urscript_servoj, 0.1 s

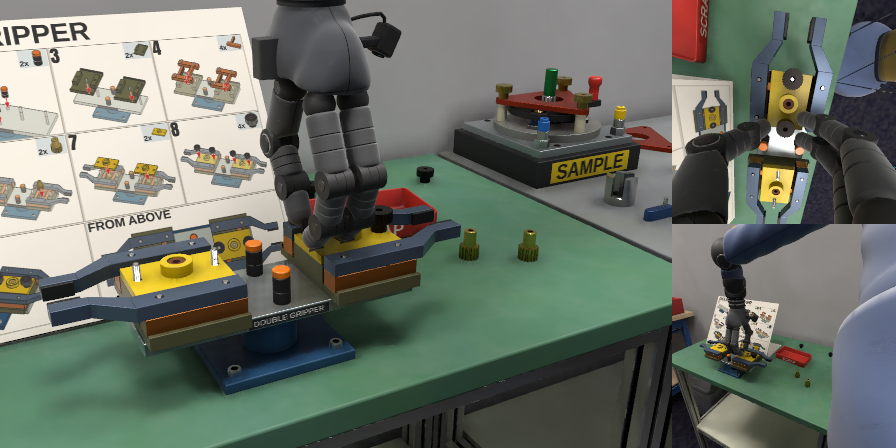R joints 128 12 -114 113 -62 28 23, 631 74 121, 0 -1 -100, -97 23 0, 32, tips 0 -29 176, 15 26 177, -15 26 177. Torso joints 544. Camera 179 495 362, 66 -65 -38, -70 -71 0
servoj([2.2302, 0.2142, -1.9859, 1.9654, -1.0884, 0.4962, 0.3941])
rq_move(201)
set_thumb([0.000, -0.029, 0.176])
set_index([0.015, 0.026, 0.177])
set_middle([-0.015, 0.026, 0.177])
set_torso([0.544])

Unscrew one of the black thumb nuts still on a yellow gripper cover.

rq_move(185)
set_thumb([0.000, -0.033, 0.176])
set_index([0.015, 0.031, 0.178])
set_middle([-0.015, 0.031, 0.178])
